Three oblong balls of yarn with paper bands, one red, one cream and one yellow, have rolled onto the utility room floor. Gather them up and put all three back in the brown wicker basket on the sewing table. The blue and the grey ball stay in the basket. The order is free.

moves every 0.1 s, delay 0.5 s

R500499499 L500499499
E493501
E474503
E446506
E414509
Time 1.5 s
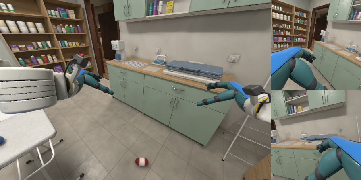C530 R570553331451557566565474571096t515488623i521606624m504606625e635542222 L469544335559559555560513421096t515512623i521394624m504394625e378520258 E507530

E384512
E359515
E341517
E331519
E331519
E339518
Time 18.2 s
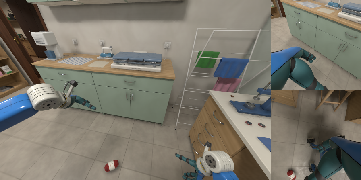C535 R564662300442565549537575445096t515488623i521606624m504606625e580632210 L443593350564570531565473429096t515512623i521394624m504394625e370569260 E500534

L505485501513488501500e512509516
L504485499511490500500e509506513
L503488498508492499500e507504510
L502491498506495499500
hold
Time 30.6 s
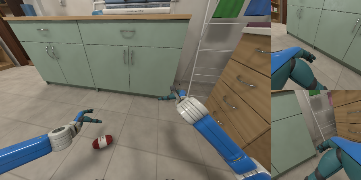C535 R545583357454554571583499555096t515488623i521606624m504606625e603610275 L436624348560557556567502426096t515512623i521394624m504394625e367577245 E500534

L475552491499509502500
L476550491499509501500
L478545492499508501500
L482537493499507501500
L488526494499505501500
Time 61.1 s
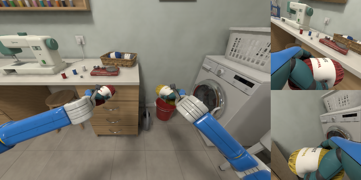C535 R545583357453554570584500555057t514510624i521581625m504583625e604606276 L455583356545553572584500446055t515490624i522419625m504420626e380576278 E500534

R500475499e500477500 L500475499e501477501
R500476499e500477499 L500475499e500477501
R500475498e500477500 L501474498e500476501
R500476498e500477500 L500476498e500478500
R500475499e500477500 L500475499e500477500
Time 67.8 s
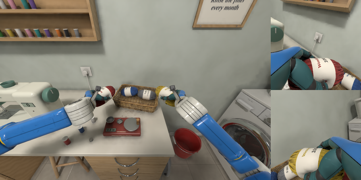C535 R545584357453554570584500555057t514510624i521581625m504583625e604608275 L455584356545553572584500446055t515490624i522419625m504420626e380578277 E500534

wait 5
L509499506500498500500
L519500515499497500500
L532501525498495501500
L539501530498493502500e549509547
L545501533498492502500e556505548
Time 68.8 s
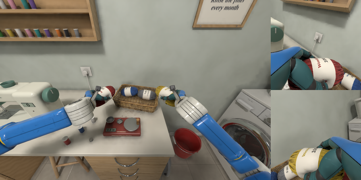C535 R545584357453554570584500555057t514510624i521581625m504583625e604608275 L455584356545553572584500446055t515490624i522419625m504420626e380578277 E500534

L546501534498492501500e558500543
L545502535497492501500
L545503535497492501500
L544505535498493501500
L544507535498493501500e560492521
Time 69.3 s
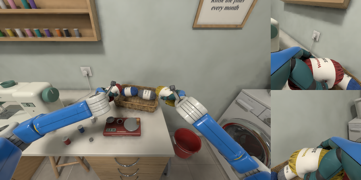C535 R545584357454554570584500555057t514510624i521581625m504583625e604608275 L469585368538556574589500454055t515490624i522419625m504420626e398582295 E500534

L541513535498493501500e559491516
L537520533498493501500
L525534525
L513542517
L502545509500500499500
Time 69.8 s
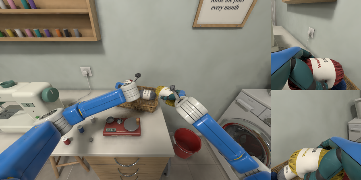C535 R545584357454554570584500555057t514510624i521581625m504583625e604608275 L490589386527560575594500466055t515490624i522419625m504420626e427581310 E500534

L498538502e504515494
L497532497
L497524495
L498515496t500494501i499501501m501500500
Lt500505501i499491501m500491500
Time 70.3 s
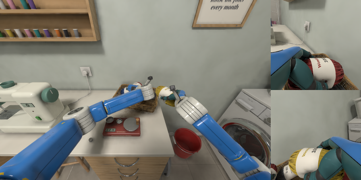C535 R545584357453554570584501555057t514510624i521581625m504583625e603608275 L501605398522562576596501472055t515490624i522419625m504420626e444584311 E500534

Lt500512500i499485500m500485499
Lt501510500i500487499m500487499
Lt501507500i500491499m500491499
Lm500496500
Lt500500499i500499500m501500500
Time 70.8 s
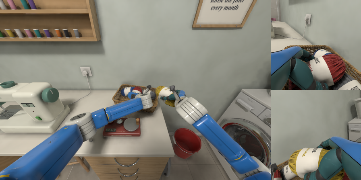C535 R545585357453554570584501555057t514510624i521581625m504583625e603608275 L500616397522562576596500472065t515494625i521415626m504415626e445588309 E500534

Lt500499500i500502500m500501500
Lt500499500
Lm500501500
hold
hold
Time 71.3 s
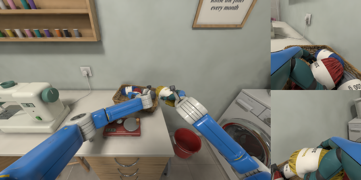C535 R545585357453554570584501555057t514510624i521581625m504583625e603608275 L500616397522562575596500472089t515505625i521401625m504401625e445588309 E500534

hold
hold
L498498498
hold
L498498498
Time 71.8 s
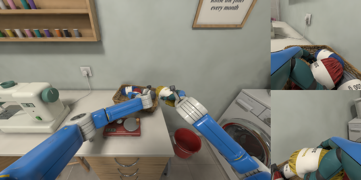C535 R545585357453554570584501555057t514510624i521581625m504583625e603608275 L500616397522562575596500472086t515504624i521403625m504403625e445588309 E500534

hold
hold
hold
L497487493
L496475487
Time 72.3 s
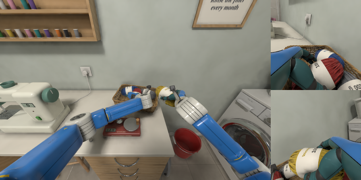C535 R545585357453554570584501555057t514510624i521581625m504583625e603608275 L500616397522562575596500472086t515504624i521403625m504403625e444588309 E500534

L494460481e486488505
L492454477e485485506
L488449474e480484505
L483450470501502500500t500506499i500494500m500494500e475487502
L472458468502504500500t500508499m500491500e463492497
L462468466502506499500i500493499e451498490
L452481466502508498500e441502482
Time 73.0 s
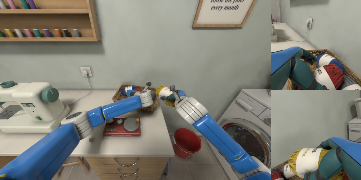C535 R545584357453554570584501555057t514510624i521581625m504583625e603608275 L498603391522562576596500472086t515504624i521403625m504403625e439585310 E500534

L448489466503509498500e434504473
L445495467503510499500e431505464
L447497468503510499500e431501457
L449497469503509499500e435495453
L454497471503508498500
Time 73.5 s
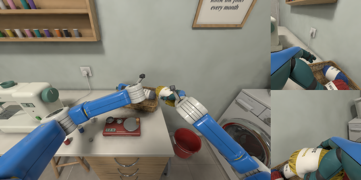C535 R545584357453553570583501555057t514510624i521581625m504583625e603608275 L485586376529559575594500465096t515512623i521396625m504394625e420582307 E500534

L463497476502507499500
L473498483502506499500
L486498490
L495499496
hold
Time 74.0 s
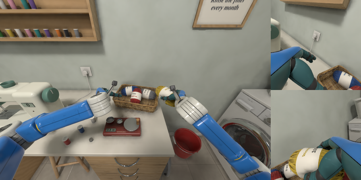C535 R545584357453554570583500555057t514510624i521581625m504583625e604608275 L461584361542555573587500450096t515512623i521395625m504394625e389581287 E500534

hold
hold
hold
hold
L501498499
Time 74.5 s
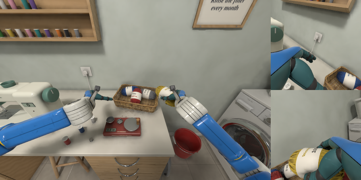C535 R545584357453554570584500555057t514510624i521581625m504583625e604608275 L454584356546553571584500446096t515512623i521395625m504394625e380579277 E500534

hold
hold
hold
hold
hold
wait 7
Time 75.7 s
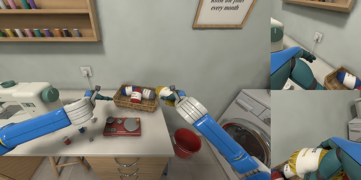C535 R545584357453554570584500555057t514510624i521581625m504583625e604608275 L455584356546553571584500446096t515512623i521395625m504394625e380579277 E500534

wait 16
R496499505500504500500
R490500512499509500500
R483501519498514500500 L500499499
R479501524498517499500
R477501527498520499500
R476501528498521499500e452486540
R476501527497521499500e450486535
R477500528498520499500e437496524
R478502528498520500500e427503514
R477506529498520500500e427499510
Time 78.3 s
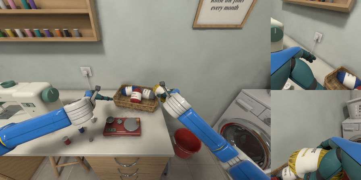C535 R539585366468556577592501538057t514510624i521581625m504583625e588607289 L455584356546553571584500446096t515512623i521395625m504394625e380579277 E500534

R477513531497520499500
R479520531498519499500
R488533527499514499500
R495543520500508500500
R501547510
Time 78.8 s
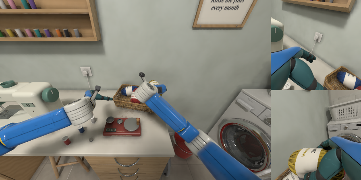C535 R529587380496559581600501504057t514510624i521581625m504583625e558604300 L455584356546553571584500446096t515512623i521395625m504394625e380579277 E500534

R502541503
R502533498
R501526496
R501516496t501506500i499498501m500499500
Rt501495501i500508501m500508500
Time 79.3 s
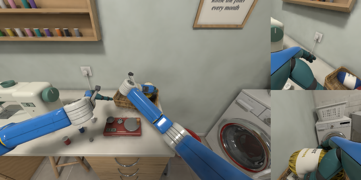C535 R523602393516561577598499480057t514510624i521581625m504583625e543600302 L455584356546553571584500446096t515512623i521395625m504394625e381579277 E500534

Rt501488500i500514500m500514500
Rt501489499i500512499m500512499
Rt500492499i500508499m500508499
Ri500504500m500503500
Rt500496500i500501500m500499500
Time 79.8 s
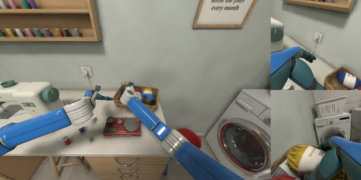C535 R523615392516561578598500481061t514508625i521584626m504584626e542605298 L455584356546553571584500446096t515512623i521395625m504394625e381579277 E500534

Ri500498500m500499500
Ri500498500m500499500
hold
Rt499500499
hold
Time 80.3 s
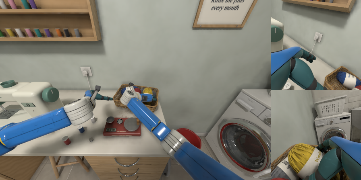C535 R523615392515561578598500481089t515495624i521599625m504599625e542605298 L455584356546553571584500446096t515512623i521395625m504394625e381579277 E500534

hold
hold
R500487493t500499500
R498475487e504497503
R497461480e505494505
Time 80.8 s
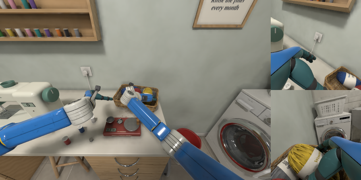C535 R523615392515561578598500481087t515495624i521597625m504598625e542605298 L455584356546553571584500446096t515512623i521395625m504394625e381579277 E500534

R496453477t500501500e496497501
R498447472500498500500e483506491
R502448470500495500500t500496500i500505500m500505500e478514484
R512458469501490500500t500492499i500509499m500509500e499519484
R520471470503485500500i500507499e522521486
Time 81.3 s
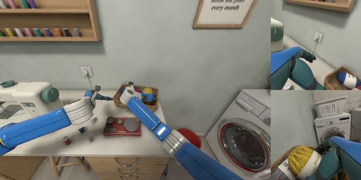C535 R522610389515561578598500481088t515495624i521597625m504598625e544604299 L455584356546553571584500446096t515512623i521395625m504394625e381579277 E500534

R527484474503481500500
R528493478503480500500
R528497479503479501500
R526498480503479501500
R526497480503479501500
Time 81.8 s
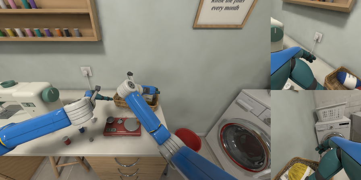C535 R523587376507561579600500491096t515489623i521605624m504604626e543610294 L455584356546553571584500446096t515512623i521395625m504394625e381579277 E500534

R526497481503480500500e537516474
R526497481503481500500e535514473
R524498483503482500500e526513473
R520498486502485501500e516511476
R515498489502489501500
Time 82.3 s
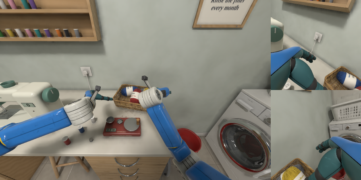C535 R534585366479557579597501525096t515488623i521606624m504606625e560622282 L455584356546553571584500446096t515512623i521395625m504394625e380579277 E500534

R508498494501494500500
hold
hold
hold
hold
